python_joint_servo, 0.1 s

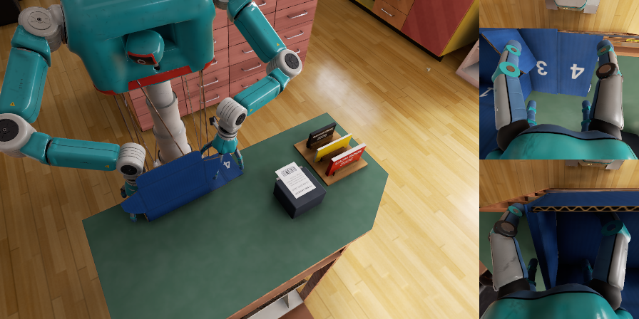R joints 60 41 -75 95 67 -82 18, 437 -191 17, 1 -8 -100, 66 75 -5, 122, tips 0 -67 123, 68 0 123, 0 68 123, -67 0 124. L joints 48 31 -56 100 62 -87 28, 414 88 47, 1 -20 -98, -77 62 -13, 126, tips 0 73 123, 73 0 123, 0 -73 123, -73 0 123. Torso joints 560. Base. Camera 1003 -132 918, -53 26 -81, 43 90 1
right.servo_j([1.047, 0.719, -1.315, 1.663, 1.175, -1.428, 0.309])
right.gripper.move(0.122)
right.move_thumb(0.000, -0.067, 0.123)
right.move_index(0.068, 0.000, 0.123)
right.move_middle(0.000, 0.068, 0.123)
right.move_ring(-0.067, 0.000, 0.124)
left.servo_j([0.845, 0.539, -0.974, 1.738, 1.075, -1.511, 0.482])
left.gripper.move(0.126)
left.move_thumb(0.000, 0.073, 0.123)
left.move_index(0.073, 0.000, 0.123)
left.move_middle(0.000, -0.073, 0.123)
left.move_ring(-0.073, 0.000, 0.123)
torso.move(0.560)
base.move(0.000, 0.000, 0.000)

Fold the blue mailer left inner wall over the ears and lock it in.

right.servo_j([1.044, 0.693, -1.343, 1.650, 1.128, -1.433, 0.351])
right.move_thumb(0.000, -0.068, 0.122)
right.move_index(0.067, 0.000, 0.123)
right.move_ring(-0.068, 0.000, 0.123)
left.servo_j([0.854, 0.487, -0.994, 1.679, 1.055, -1.491, 0.478])
left.move_thumb(0.000, 0.073, 0.124)
left.move_index(0.072, 0.000, 0.123)
left.move_middle(0.000, -0.072, 0.123)
